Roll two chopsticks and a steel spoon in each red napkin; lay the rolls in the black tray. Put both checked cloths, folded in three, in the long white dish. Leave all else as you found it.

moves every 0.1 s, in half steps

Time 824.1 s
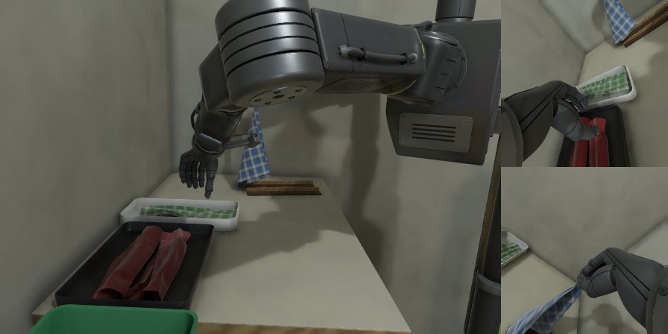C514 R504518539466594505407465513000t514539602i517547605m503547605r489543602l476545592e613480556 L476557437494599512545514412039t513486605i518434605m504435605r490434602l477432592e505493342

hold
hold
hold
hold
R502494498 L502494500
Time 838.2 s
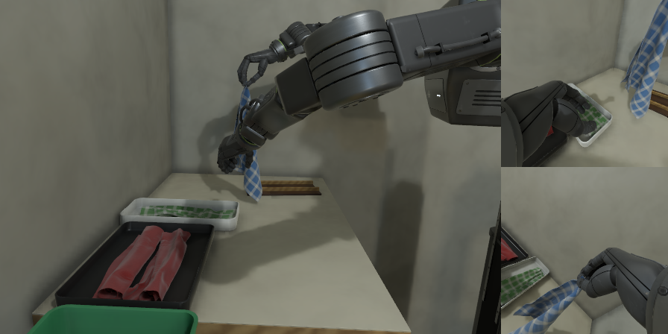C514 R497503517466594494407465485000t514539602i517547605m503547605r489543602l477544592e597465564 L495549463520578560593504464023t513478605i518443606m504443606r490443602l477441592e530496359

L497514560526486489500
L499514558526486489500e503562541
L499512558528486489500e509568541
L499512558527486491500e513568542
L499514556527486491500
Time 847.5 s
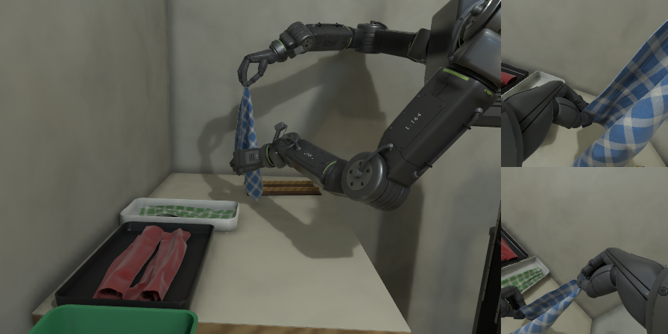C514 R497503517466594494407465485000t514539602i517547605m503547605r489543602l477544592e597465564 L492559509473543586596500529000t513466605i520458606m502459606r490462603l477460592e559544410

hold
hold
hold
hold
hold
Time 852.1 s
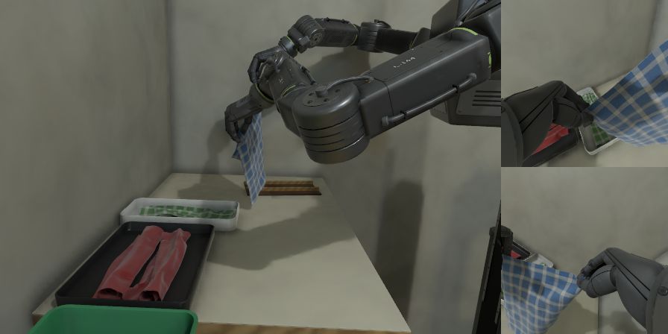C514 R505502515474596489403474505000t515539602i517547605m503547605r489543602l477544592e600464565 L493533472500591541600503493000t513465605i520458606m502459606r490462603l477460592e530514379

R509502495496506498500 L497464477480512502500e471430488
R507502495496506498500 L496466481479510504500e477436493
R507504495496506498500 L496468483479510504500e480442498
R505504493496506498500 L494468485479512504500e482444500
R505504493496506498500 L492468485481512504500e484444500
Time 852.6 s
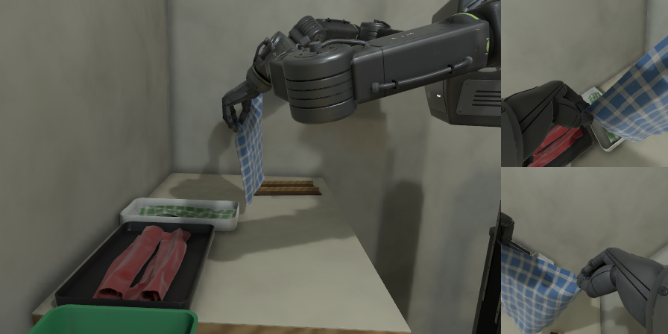C514 R506503514475596487403477510000t515539602i517547605m503547604r489543602l477544592e599464565 L492526468500596527599504484000t513465605i520458606m502459606r490462603l477460592e525500377

R505504495498506498500 L492468485481512504500e486444500
R507504495498506498500 L492468487481512504500e488444503
R507504495496506498500 L492468487481514506500e492452503
R507504493496506498500 L489468489483514506500e494458501
R507504493496508498500 L487468490483514508500e493456505
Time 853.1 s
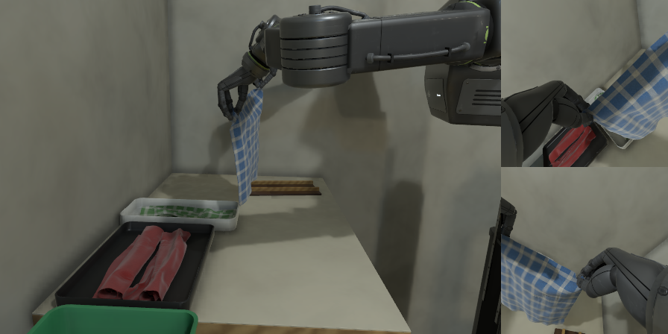C514 R507504513477596486403479515000t515539602i517547605m503546604r489543602l477544592e599464565 L489520465499599514596505474000t513465605i520458606m502458606r490462603l477460592e522489377

R507506493498508498500 L487468492483514508500e493458507
R507506493498508498500e492500497 L487468492483514508500e495450505
R507506493496506498500 L487470494485514508500e496448503
R507506493496506498500 L484470496485514508500e497450508
R507506493496506498500 L486474496487514508500e499458510
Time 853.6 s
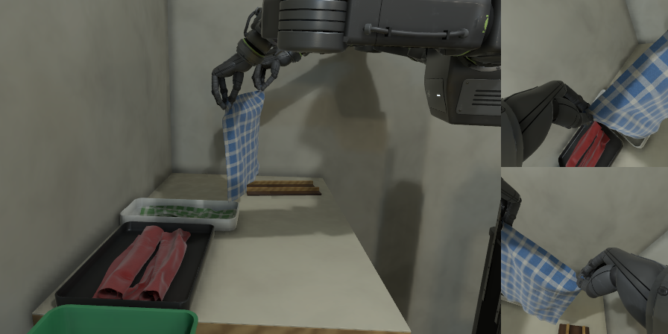C514 R508506512478596485404481521000t515539602i517547605m503546604r489543602l477544592e598464565 L486514464494600502593507463000t513465605i520458606m502458606r490462603l477460592e522479378

R505504493498506498500 L488476499487512508500e499464510
R505506493 L488478499489512509500e501464506
R503504492498504498500 L490478499491510507500e501466508
L490482499491510507500e501472510
R503502494498504500500 L492484499493508505500e501474508
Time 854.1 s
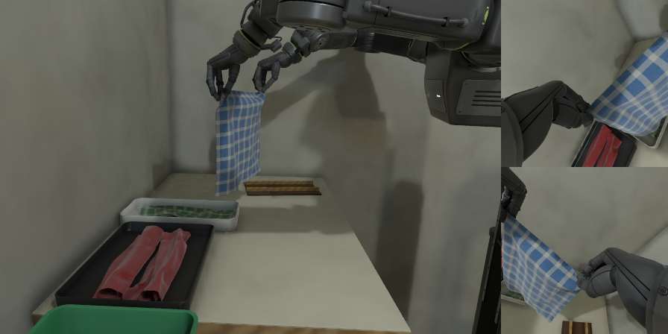C514 R508507511479596484404483524000t515539602i517547605m503546604r489543602l477544592e597464564 L483509463488599495589509455000t513465605i520458606m502458606r490462603l477460592e522471379

L494486499493506505500e501476510
R503502494500502500500 L496488500496506503500e501478508
R502502496500502500500 L496492500496504503500e503476504
L498494500e501486506
Le502492502
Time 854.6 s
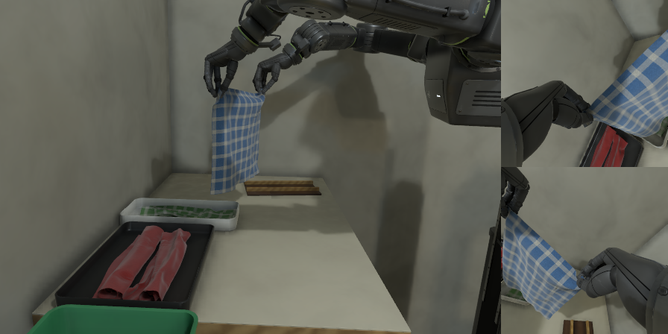C514 R508508511478596484405483525000t515539602i517547605m503546604r489543602l477544592e596465564 L481508464485599492587509452000t513465605i520458606m502458606r490462603l477460592e522466380

hold
hold
hold
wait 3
R502498496 L504500499
hold
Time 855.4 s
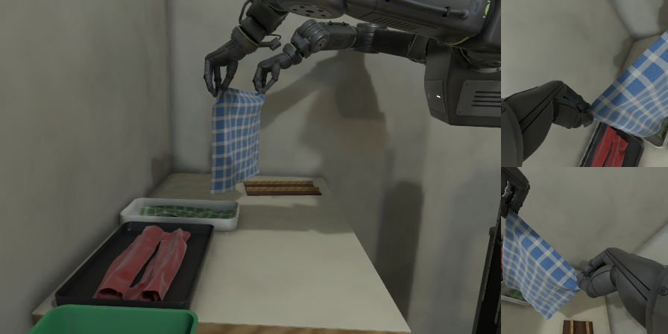C514 R508508511478596484405483526000t515539602i517547605m503546604r489543602l477544592e596465564 L481508464485599492587509452000t513465605i520458606m502458606r490462603l477460592e522466380

hold
hold
B500501499
B503505490
B509512474
B515519457
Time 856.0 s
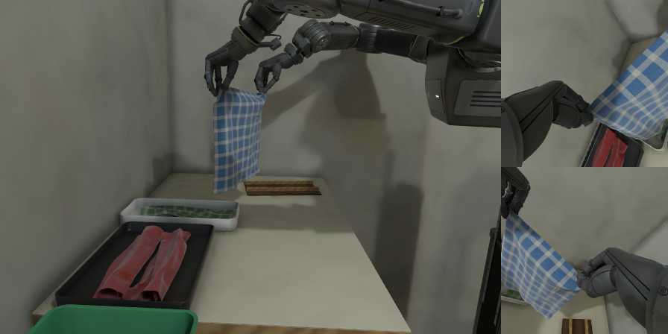C514 R510507513477596485406482529000t515539602i517547605m503546604r489543602l477544592e598465563 L481507467485599493585509449000t513465605i520458606m502458606r490462603l477460592e518466383

B520525445
B522528439
R499500496 B522528438
B520525445
B515520457
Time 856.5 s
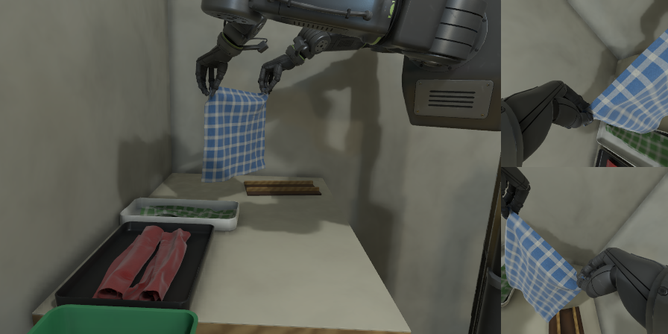C514 R511508527475596490414483549000t515539602i517547605m503545604r489543602l477544592e610465557 L474508489484599496572509432000t513465605i520458606m502458606r490462603l477460592e493466398

B509512473
Rt500512495
hold
hold
Rr500499500
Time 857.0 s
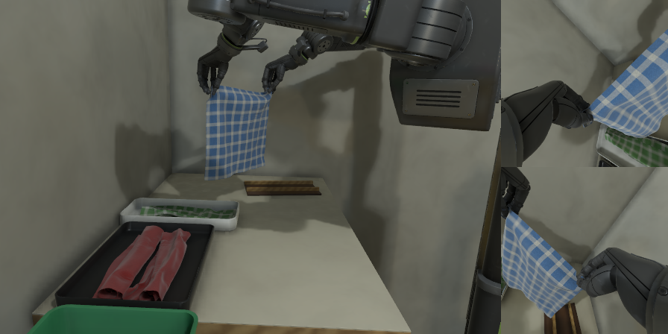C514 R514507530474596491417483553000t515539602i517547605m503545604r489543602l477544592e613465555 L475507494483599497569509428000t513465605i520458606m502458606r490462603l477460592e488466402

Rt500512494i500489496
hold
hold
hold
Rm500498499
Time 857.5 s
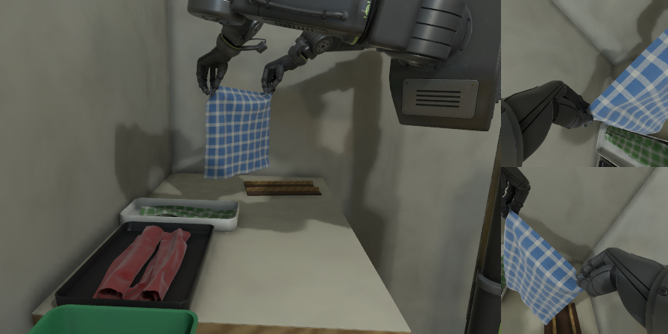C514 R513508530475596491417483553000t515539602i519547605m503544603r489542602l477544592e613465555 L474508494484599497569509428000t513465605i520458606m502458606r490462603l477460592e488466402

hold
hold
hold
hold
hold
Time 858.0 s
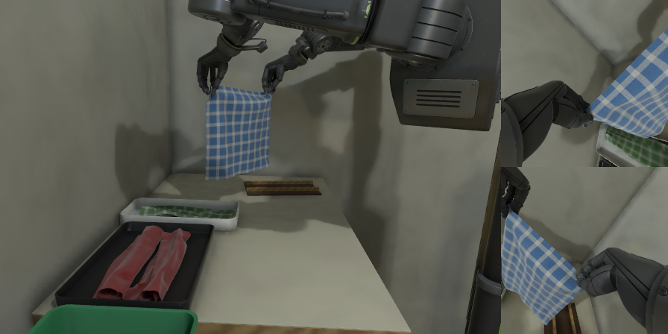C514 R513508530475596491417483553000t515539602i519547605m503544603r489542602l477544592e613465555 L474508494484599497569509428000t513465605i520458606m502458606r490462603l477460592e488466402

hold
hold
hold
hold
R499498494 L499498496500502500500
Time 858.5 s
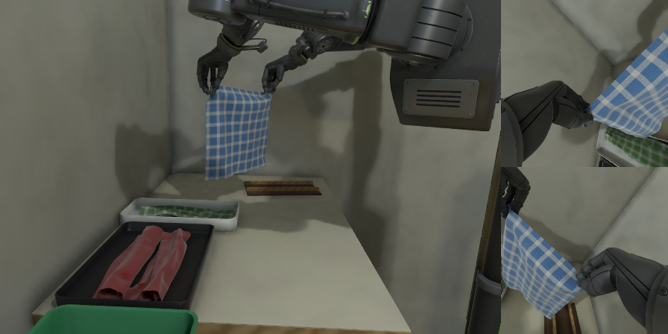C514 R513508530475596491417483553000t515539602i519547605m503544603r489542602l477544592e613465555 L474508494484599497569509428000t513465605i520458606m502458606r490462603l477460592e488466402

R497498488500502500500 L493498493e501492494
R496498481498502498500 L487498490500504502500e501490492
R495498475498504498500 L484496486498506502500
R492496471499504496500 L478496483498510502500
R488496464497504496500 L474496481498510502500
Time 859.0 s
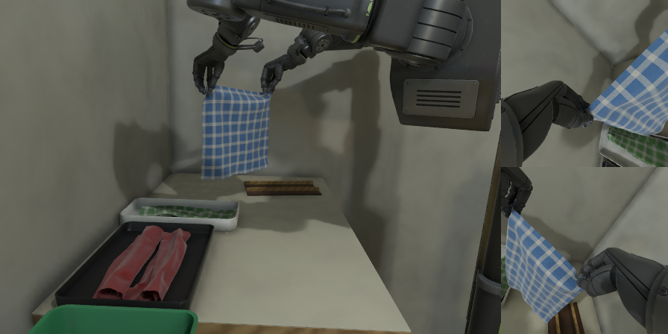C514 R512507527476597491418484554000t515539602i519547605m503544603r489542602l477544592e610464555 L471507492483598496566509426000t513465605i520458606m502458606r490462603l477460592e488465400

R485496458497506496500 L468498480498512504500
R484496454495506495500 L466496478496514503500
R482496451495506495500 L462496477496514503500
R480496449495506495500 L462496477496516503500
R480498447497508496500e442482477 L462496477498514504500
